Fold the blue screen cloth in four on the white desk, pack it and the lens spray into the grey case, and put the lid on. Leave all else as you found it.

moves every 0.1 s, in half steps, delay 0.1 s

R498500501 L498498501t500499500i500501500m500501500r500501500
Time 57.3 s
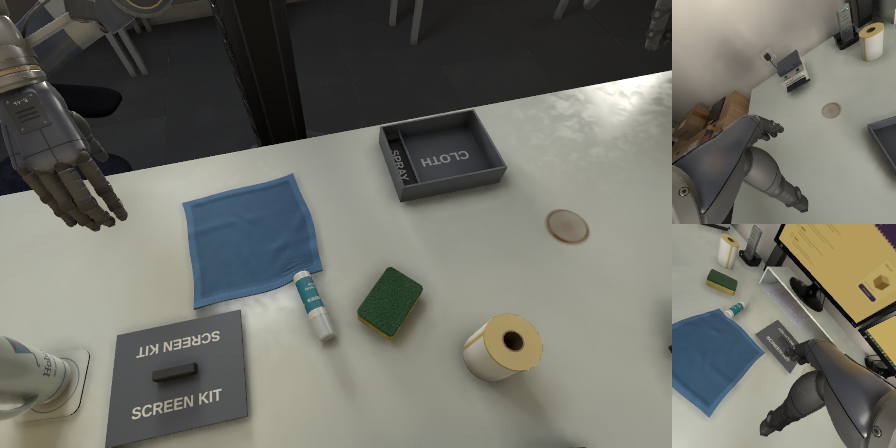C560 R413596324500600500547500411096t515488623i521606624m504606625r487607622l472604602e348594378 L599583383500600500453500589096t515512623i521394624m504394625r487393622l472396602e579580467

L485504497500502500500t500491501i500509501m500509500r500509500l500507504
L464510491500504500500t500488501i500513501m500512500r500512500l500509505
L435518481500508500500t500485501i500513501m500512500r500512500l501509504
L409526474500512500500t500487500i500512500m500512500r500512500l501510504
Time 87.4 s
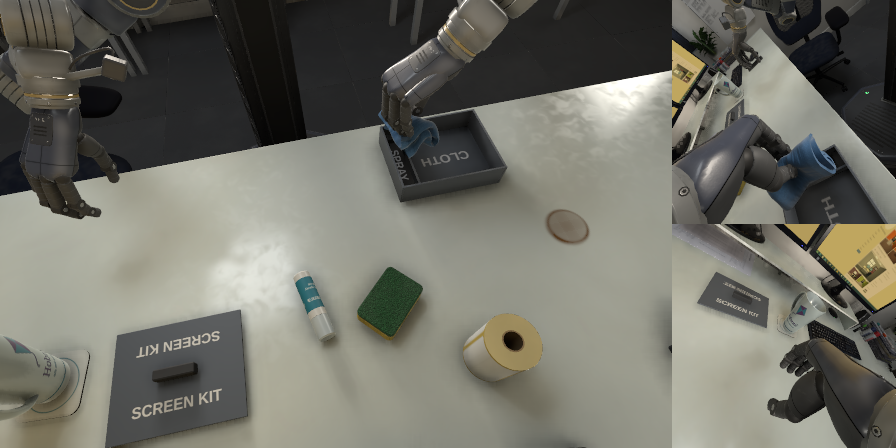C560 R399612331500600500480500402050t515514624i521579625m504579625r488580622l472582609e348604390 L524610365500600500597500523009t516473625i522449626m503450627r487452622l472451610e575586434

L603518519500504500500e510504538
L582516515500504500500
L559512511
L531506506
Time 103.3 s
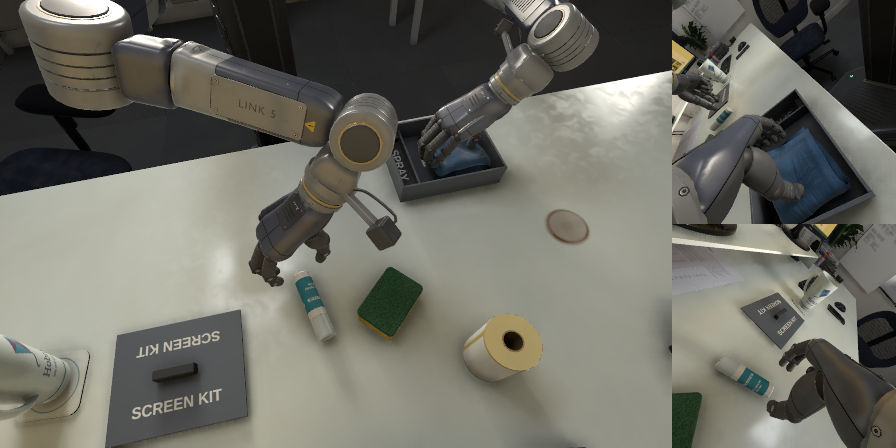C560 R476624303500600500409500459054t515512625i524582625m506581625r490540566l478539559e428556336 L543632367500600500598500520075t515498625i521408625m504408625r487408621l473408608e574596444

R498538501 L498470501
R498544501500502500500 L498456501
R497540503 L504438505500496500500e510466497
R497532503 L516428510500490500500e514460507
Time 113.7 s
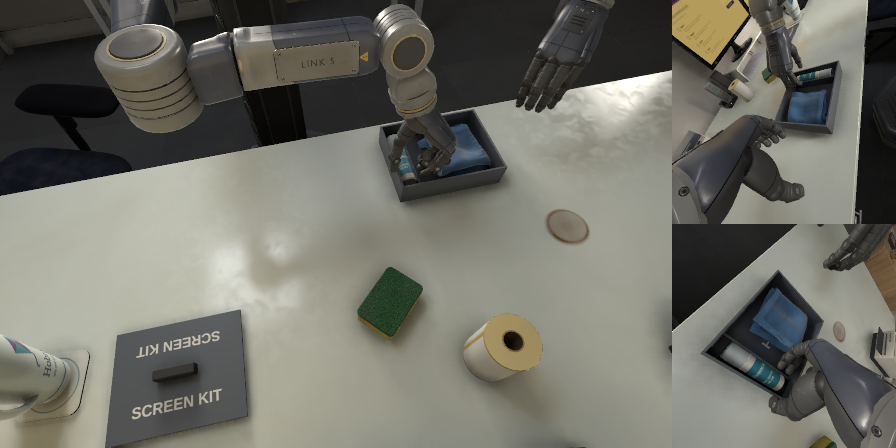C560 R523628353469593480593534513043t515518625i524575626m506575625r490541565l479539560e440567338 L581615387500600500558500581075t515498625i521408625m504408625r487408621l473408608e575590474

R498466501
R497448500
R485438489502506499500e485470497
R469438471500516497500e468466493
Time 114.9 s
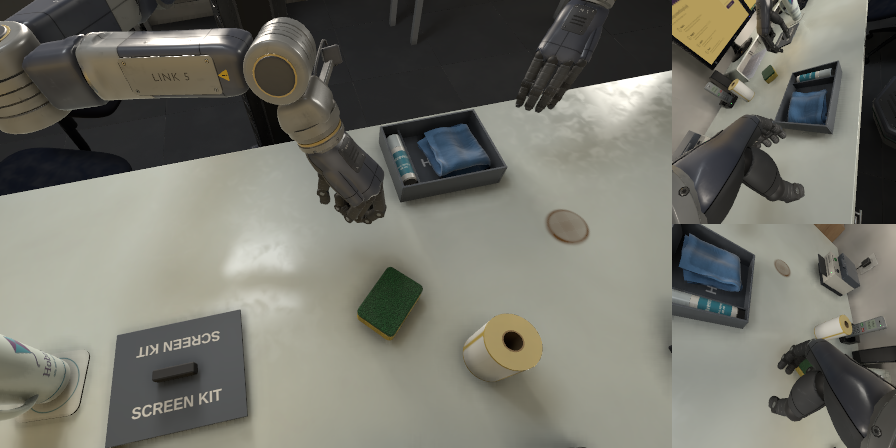C560 R489617321477597499589521460043t515518625i524575626m506575625r490541565l479539560e399562335 L581615387500600500558500582075t515498625i521408625m504408625r487408621l473408608e575591474

R412508422498540491500
R414508423498540491500e431514520
R414508423498540491500e438510522
R412508422497540490500e441508525
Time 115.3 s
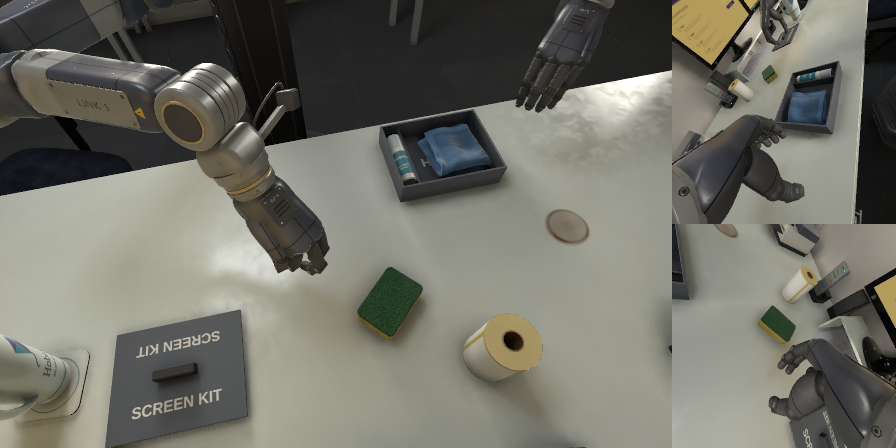C560 R470618304484599504574515434043t515518625i524575626m506575625r490541565l479539560e382565339 L581615387500600500558500581075t515498625i521408625m504408625r487408621l473408608e575591474

R412510425495540491500e448512525
R412510425494540492500e457514523
R414508423494542492500e467508519
R415508425494542492500e474510516
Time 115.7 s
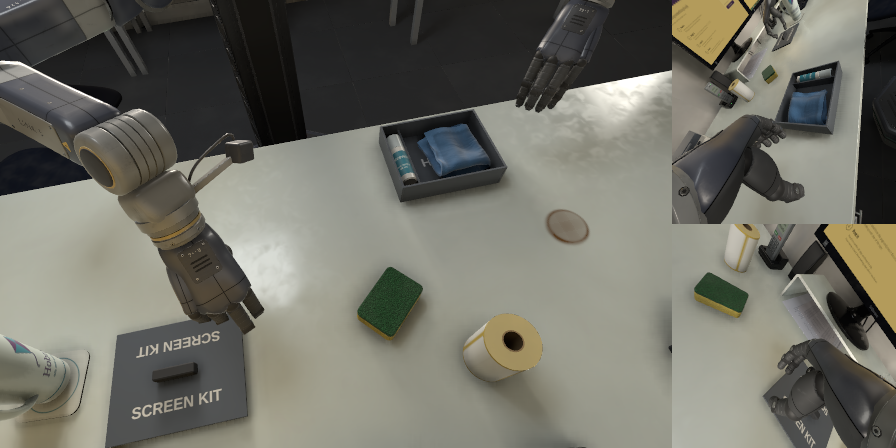C560 R451621287493600504551507414043t515518625i524575626m506575625r490541565l479539560e372567345 L581615387500600500558500582075t515498625i521408625m504408625r487408621l473408608e575591474

R415508425494540492500e477514513
R416508426494538492500e483514511
R430508441495532494500e489508506
R451504460495522497500
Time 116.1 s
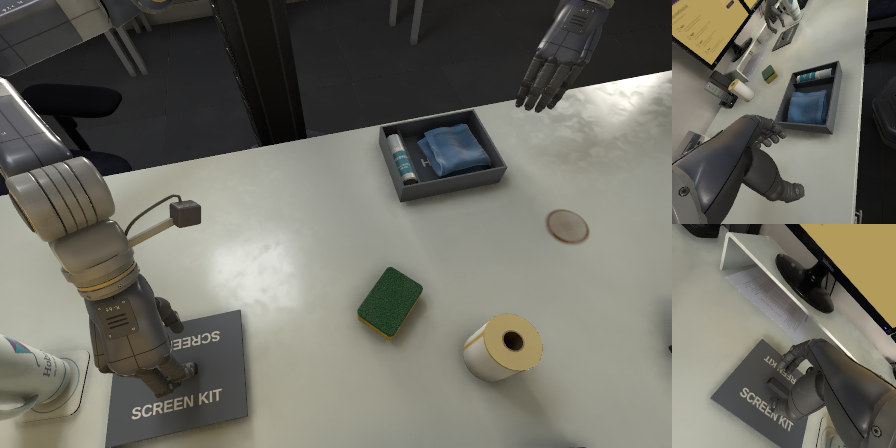C560 R434623271499600502525502403043t515518625i524575626m506575625r490541565l479539560e368570347 L580615387500600500558500582075t515498625i521408625m504408625r487408621l473408608e575591474

R476500481497512500500
R492500496
hold
hold
hold
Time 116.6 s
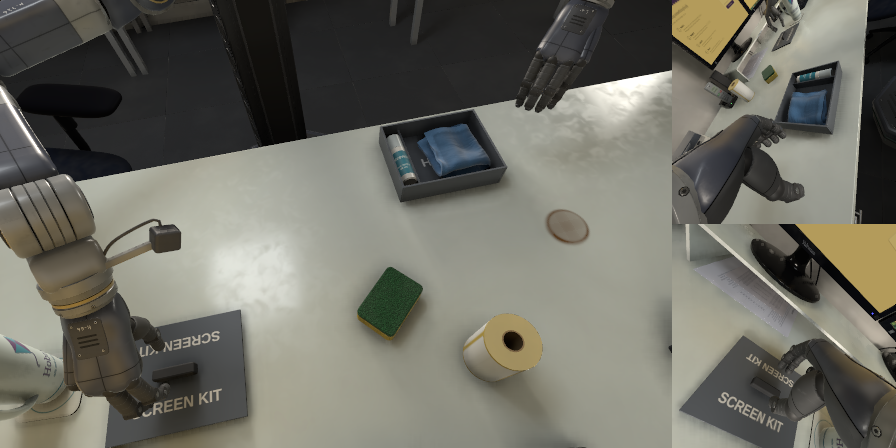C560 R431623268500600501520501402043t515518625i524575626m506575625r490541565l479539560e368570348 L581615387500600500558500581075t515498625i521408625m504408625r487408621l473408608e575591474

hold
R501498502
hold
R501498502
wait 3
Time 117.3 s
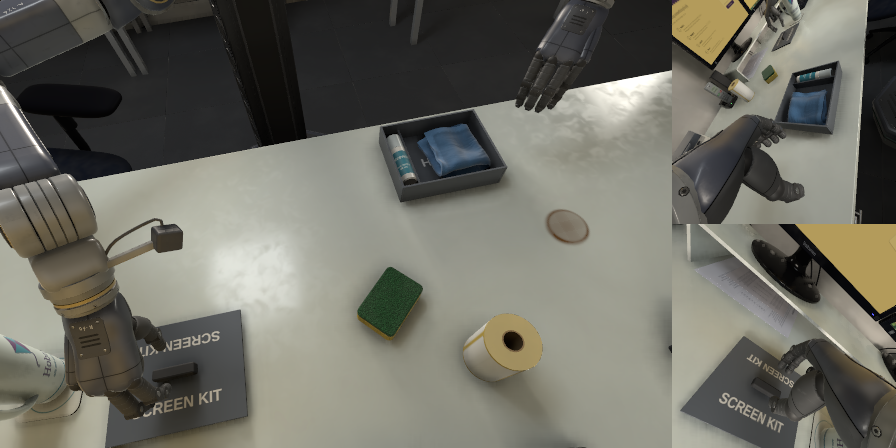C560 R432623268500600501520501402043t515518625i524575626m506575625r490541565l479539560e368570348 L581615387500600500558500581075t515498625i521408625m504408625r487408621l473408608e575591474

R498508501t500502500i500499500
R500520503499500498500t501508499i499496500m500497500l500500499
R500534503t500504500i500496500
R497542503t500505499i500496499
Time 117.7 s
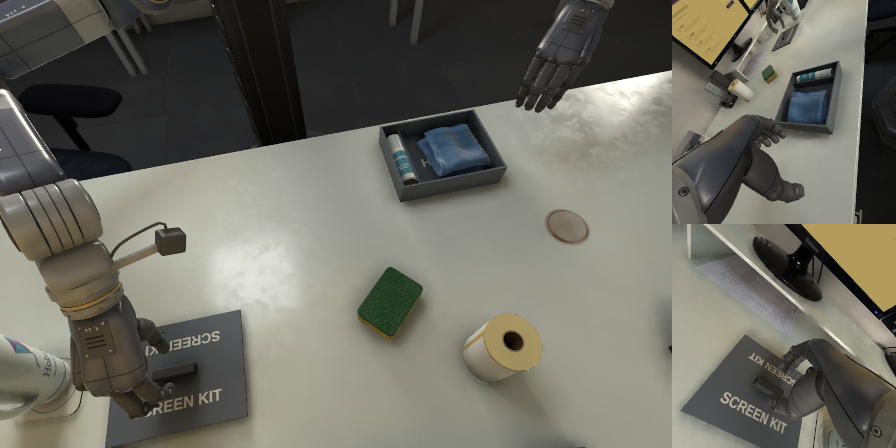C560 R432628269500600500520500402035t515523624i523572626m506573625r490541565l479539559e368573348 L581615387500600500558500581075t515498625i521408625m504408625r487408621l473408608e575591474

R497538503t501513497i500493498m500494498r500500498l500501498
R498528501t500499500i500501500m500499500r500500501l500500501e503508497
R498520501i500502501e505502496
R498512501i500503501e503504497
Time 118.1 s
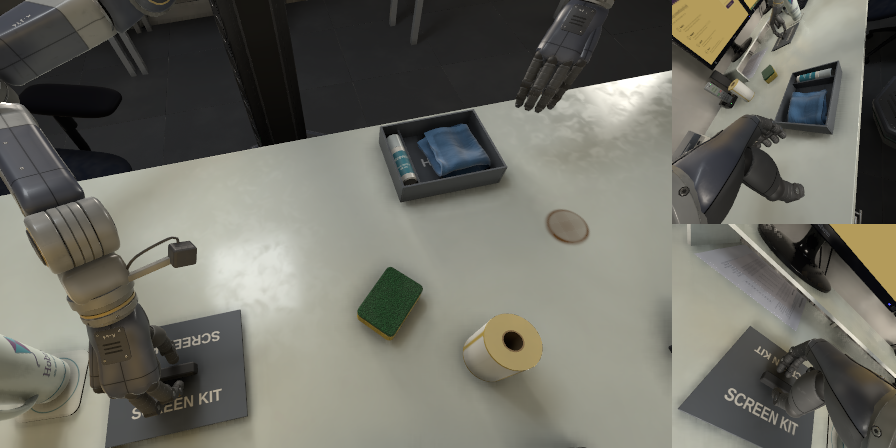C560 R431635269500600500520500402030t515525624i524570625m506571625r490540566l478539560e368575348 L581615387500600500558500581075t515498625i521408625m504408625r487408621l473408608e576591474

R500504503e503508500
Re503502497
hold
hold
